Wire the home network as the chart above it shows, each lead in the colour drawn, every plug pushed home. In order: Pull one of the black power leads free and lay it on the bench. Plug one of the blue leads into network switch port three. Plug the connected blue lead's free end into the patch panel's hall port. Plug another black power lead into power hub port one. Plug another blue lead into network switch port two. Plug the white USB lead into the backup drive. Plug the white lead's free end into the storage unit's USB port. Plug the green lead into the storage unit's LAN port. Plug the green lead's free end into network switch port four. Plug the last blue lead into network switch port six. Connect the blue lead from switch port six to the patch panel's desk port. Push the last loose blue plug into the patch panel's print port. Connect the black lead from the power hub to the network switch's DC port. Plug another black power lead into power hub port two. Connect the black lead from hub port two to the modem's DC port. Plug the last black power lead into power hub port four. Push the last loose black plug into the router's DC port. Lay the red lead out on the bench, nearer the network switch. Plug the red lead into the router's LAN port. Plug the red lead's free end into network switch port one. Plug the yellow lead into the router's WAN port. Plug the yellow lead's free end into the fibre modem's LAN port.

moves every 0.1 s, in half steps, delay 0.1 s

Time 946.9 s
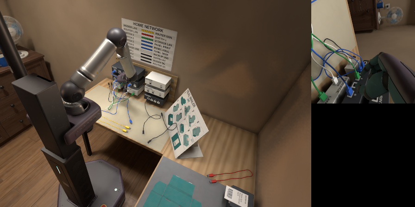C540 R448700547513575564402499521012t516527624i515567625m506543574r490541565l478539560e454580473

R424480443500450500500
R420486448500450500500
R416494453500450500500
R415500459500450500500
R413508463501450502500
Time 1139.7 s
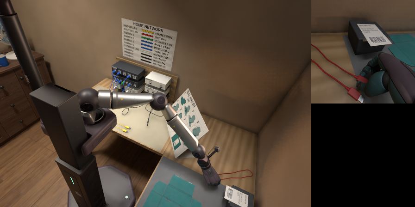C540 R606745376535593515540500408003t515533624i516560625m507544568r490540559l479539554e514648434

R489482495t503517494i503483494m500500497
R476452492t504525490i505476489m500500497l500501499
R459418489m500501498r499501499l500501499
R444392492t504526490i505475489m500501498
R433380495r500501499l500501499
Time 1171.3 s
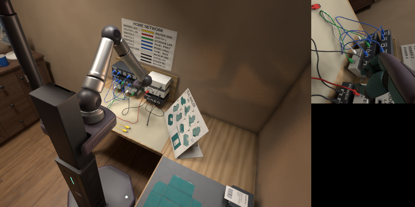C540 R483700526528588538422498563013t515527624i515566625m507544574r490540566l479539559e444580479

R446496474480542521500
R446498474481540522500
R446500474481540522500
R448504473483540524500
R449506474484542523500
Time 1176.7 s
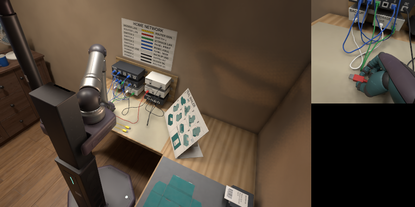C540 R419745512462589525555500584005t515532625i516560626m507544574r490540566l479539559e421617501

Rt501511497i502488496m500500497r500500497l500500498
Rt501514496i502486495l501500497
Rm500500497r500500497
Rm500500497r500500497l501501497
Rm500500497r500500497
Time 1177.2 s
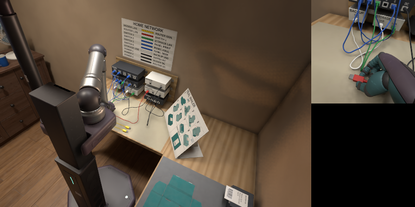C540 R419745512462589525555500584004t515532625i516558626m507544570r490540562l479539556e421617501

Rm500500497r500500497l500500498
Rm500500497r500500497l500500498
hold
Rm500500497r500501498l500501498
R501494497t501516495i503485494m500500497
R501472497t502524491i504477490r499501499l500501499
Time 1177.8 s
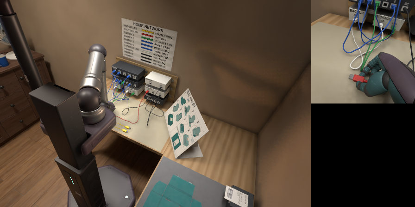C540 R419745512462589525555500584004t515532625i516558626m507544565r491541558l479540552e421617501

R501442497500502500500t503528489i505473488m500501499r499501499l500501499e491438480
R501408497500510500500i504473487
R499388496501520502500m500501499r500501499
R498384494501532502500r500502499
R498390494503542501500
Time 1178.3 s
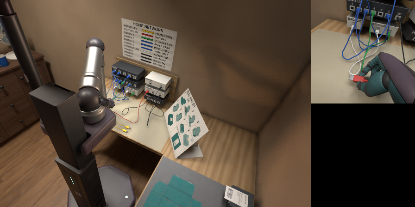C540 R419731512463589527560500580004t514533624i516557626m507545563r490542556l478541551e419599493

R498398494503546501500
R494408492504548502500
R485442489502550503500
R474480491502550503500
R460500513501550502500
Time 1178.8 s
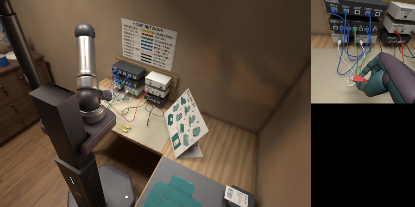C540 R419713511473588539582500557004t514533624i516557626m507546563r490543556l478541551e411582480

R451496538503550501500
R446480556503550501500
R446468563504550502500
R449462567504550502500
R452460569504550502500
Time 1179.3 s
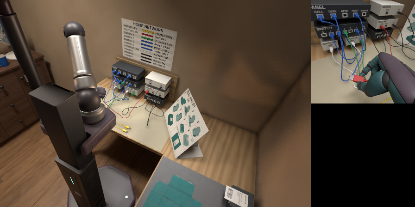C540 R409710521488587548597499525004t514533624i516557626m507546563r490543556l478541551e402581476

R459462574503550501500
R468468577501550502500
R483480585501550502500
R497492587503550501500
R515504586503550501500
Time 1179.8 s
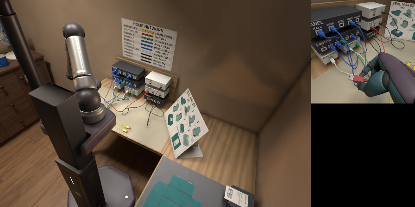C540 R402704537505586551600500490004t514533624i516557626m507546563r490543556l478541551e402586480

R529514585504548499500
R541522588503546501500
R551526593504540499500e508588555
R560528599502528499500e515586550
R567528597
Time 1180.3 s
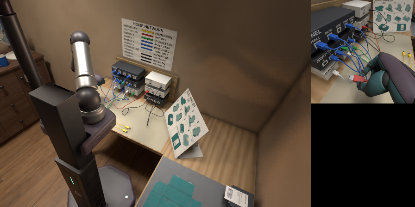C540 R410708556522585548591500459004t514533624i516557626m507546563r490543556l478541551e404602491

R561524586
R553520570
R535512544
hold
R506500505
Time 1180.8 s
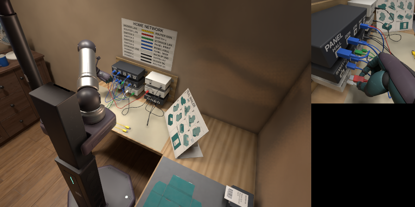C540 R420712572524585547589500455004t514533624i516557626m507546563r490543556l478541551e408612497

hold
hold
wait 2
R503498501505508504500
R506500505507514507500
R510502510508518509500
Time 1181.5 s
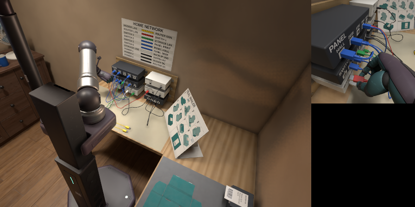C540 R421712572524584548589501454004t514533624i516557626m507546563r490543556l478541551e409612497

R510502510508518509500
R507500507506514505500
hold
R502498499
hold
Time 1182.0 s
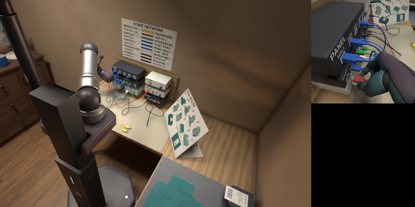C540 R422713574525583549584507445004t514533624i516557626m507546563r490543556l478541551e410615498

hold
R500498500
hold
R502498503501500497500
R503498505
R506498505
R506498505500500500500
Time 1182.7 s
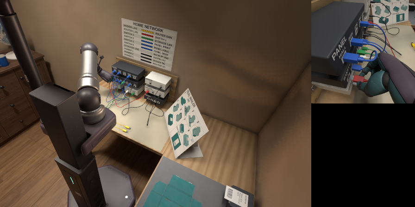C540 R422713575526583549584506445004t514533624i516557626m507546563r490543556l478541551e410616499

hold
hold
hold
R502498503t505532486i506469484
R505498507500502500500t506536483i507466481
R504496509500506500500i507465480
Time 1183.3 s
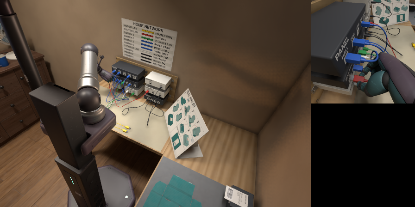C540 R423713576526583549583506445003t513533624i516558626m507546563r490543556l478541551e410617499

R503496512500508500500t507536483
R505496514501508502500
R505498514501506502500
R506498515501506502500
R507498517
